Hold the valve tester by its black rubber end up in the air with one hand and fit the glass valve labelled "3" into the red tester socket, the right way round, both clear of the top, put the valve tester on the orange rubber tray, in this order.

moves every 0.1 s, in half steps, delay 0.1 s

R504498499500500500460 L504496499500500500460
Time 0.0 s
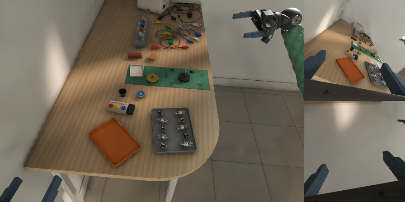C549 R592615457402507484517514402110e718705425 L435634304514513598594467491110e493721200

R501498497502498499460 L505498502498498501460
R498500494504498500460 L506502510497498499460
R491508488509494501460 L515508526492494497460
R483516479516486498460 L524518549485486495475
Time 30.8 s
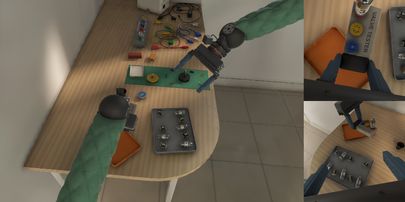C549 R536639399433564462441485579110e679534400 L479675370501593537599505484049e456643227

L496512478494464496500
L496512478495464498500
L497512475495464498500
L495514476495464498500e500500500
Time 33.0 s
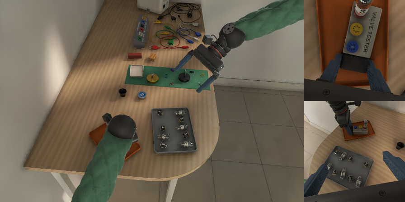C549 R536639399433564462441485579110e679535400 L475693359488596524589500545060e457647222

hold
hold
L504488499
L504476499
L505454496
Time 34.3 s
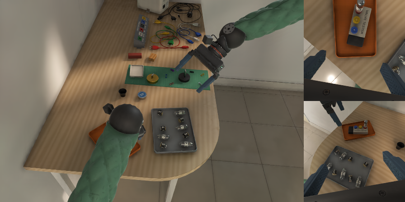C549 R536638399433564462441485579110e679535400 L481666348487596525589500545110e458638215

hold
hold
hold
L506498509498500501460
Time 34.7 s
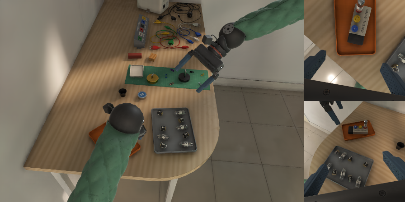C549 R536639399433564462441485579110e679535400 L481666348488596524589500545110e458638215

L508500520497502499460
L510506548495506498460
L514514574493510499473
L520518593491514499500
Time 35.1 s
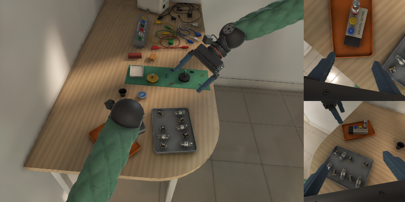C549 R536638399433564462441485579110e679535400 L482667356489597522591501542058e456639228

L520516600490514497500e493508617
Re488508507 L521516601492514497500
R506496498500500500500 L520516598493514499500e505512616
Re486512503 L520518600491514499500e510510623
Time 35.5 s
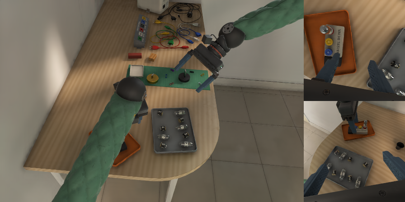C549 R536639399433564462441485579110e679534400 L486672378494599515595501532058e455641253

L521514601491514499500e517506623
L520518600490514497500e522512620
L518514600492514497500e529504620
L519516602493514499500e535506620
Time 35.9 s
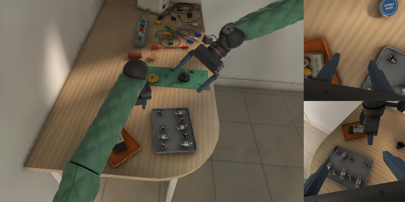C549 R536639399433564462441486579110e679535399 L489677401498600508598501521058e459642279

L520516598493514499500
L519516591493514499500
L517514581494512500500
L512508558496508500500
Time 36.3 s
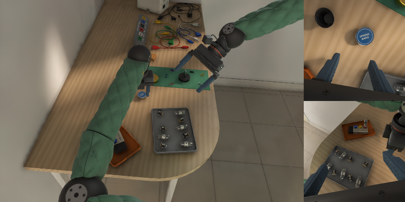C549 R536639399433564462441486579110e679534399 L493681422500600501599500510058e467642300

L507502529498504501500
L503498507
hold
hold
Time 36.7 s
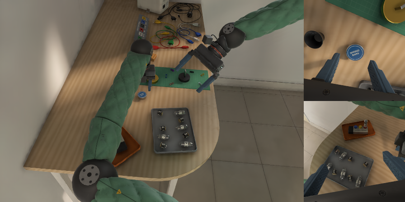C549 R536638399433564462441486579110e679534399 L494682428500600500600500507058e469642305

hold
hold
L502496499
L499496498
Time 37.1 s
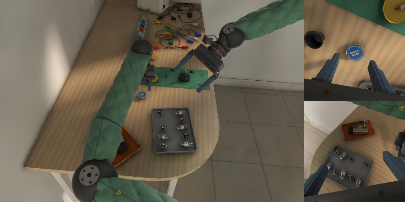C549 R536639399433564462441486579110e679534399 L494682428500600500600500507058e469642305

hold
hold
hold
L504502499
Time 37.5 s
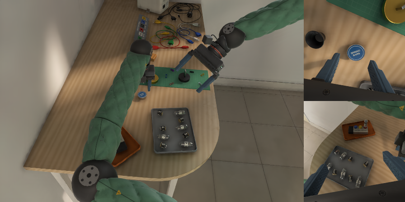C549 R536639399433564462441486579110e679534399 L494682428500600500600500507058e469642304

L504510500
L503522503
L503534503
L505538502
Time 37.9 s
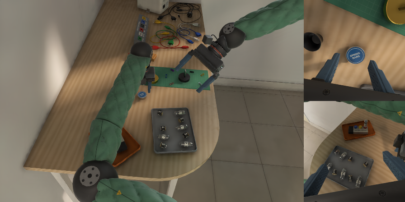C549 R536639399433564462441486579110e679534399 L494688428500600500600500508058e470645305

L505534502
L504520500
L504508500
hold
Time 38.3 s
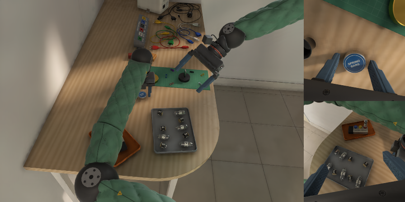C549 R536639399433564462441486579110e679534399 L495693429500600500600500507058e470647305

hold
L502496499500500500478
hold
hold
hold
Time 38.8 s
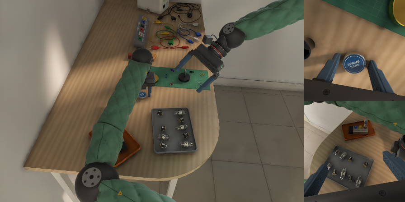C549 R536639399433564462441486579110e679534399 L495694429500600500600500507042e470647305

hold
L502496499500488500500
L502496499500472500500
L504498499500448500500
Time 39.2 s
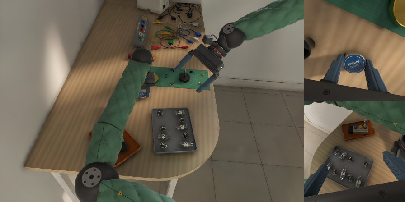C549 R536639399433564462441486579110e679534399 L494694429500600500599500514042e470648305

L504496499500426500500
L502496499500414500500
L502498499500416500500
L504498499500418500500
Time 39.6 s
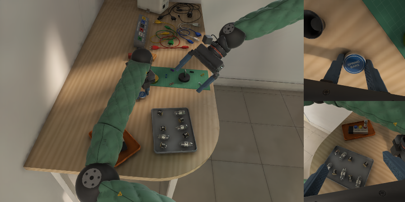C549 R536639399433564462441486579110e679534399 L495693429500600500581500558042e470649305

L504498499500430500500
L502496499500456500500
L502496499500480500500
hold
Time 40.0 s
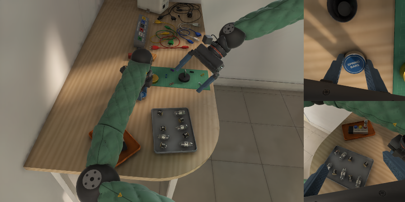C549 R536639399433564462441486579110e679534399 L495694429501600500543500590042e470650305

L502496499500498500514
hold
hold
hold
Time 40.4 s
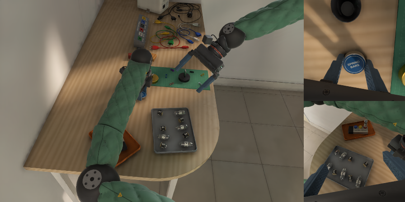C549 R536639399433564462441486579110e679534399 L494694429501600500540500592055e470650305

hold
L504488499
L504474499
L502452499
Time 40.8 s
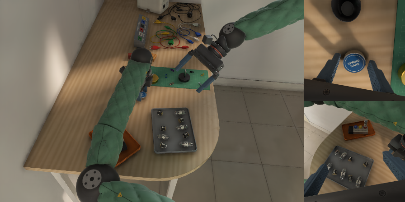C549 R536639399433564462441486579110e679534399 L495691429501600500540500592056e470649305

L502434495500500500540
L503424486501500502540
L500422474501500502540
L499418460500500500538
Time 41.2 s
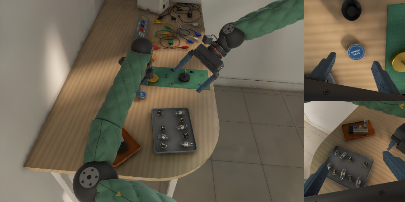C549 R536639399433564462441486579110e679534399 L495678427500600500540500592083e470644305

Re483512511 L500422452e489466478
L501444465e492468486
L503466480e499474496
L503486490
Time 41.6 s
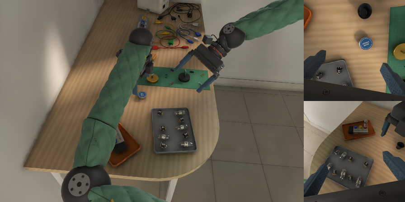C549 R536638399433564462441486579110e679534400 L494664418500600501540499592110e466635298

hold
hold
hold
hold
hold
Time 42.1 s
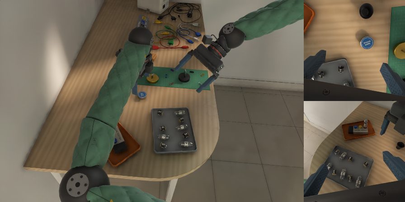C549 R536639399433564462441486579110e679534400 L494664418500600500540500592110e466634297

L504496500
hold
L504498500
hold
hold
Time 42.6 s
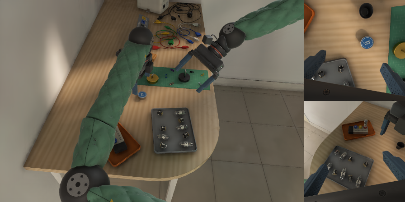C549 R536639399433564462441486579110e679534400 L494664418500600500540500592110e466634297

L504496499
hold
hold
hold
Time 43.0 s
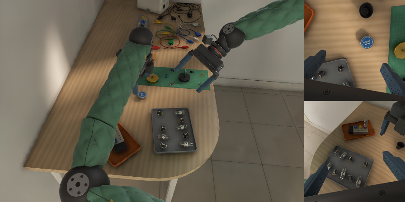C549 R536639399433564462441486579110e679534400 L495664418500600500540500592110e466634297

hold
hold
hold
hold
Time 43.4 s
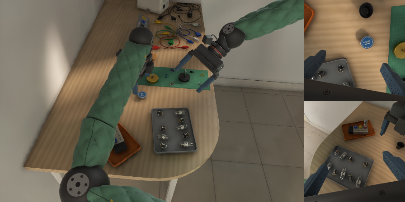C549 R536639399433564462441486579110e679534400 L494664418500600500540500592110e466634297

done
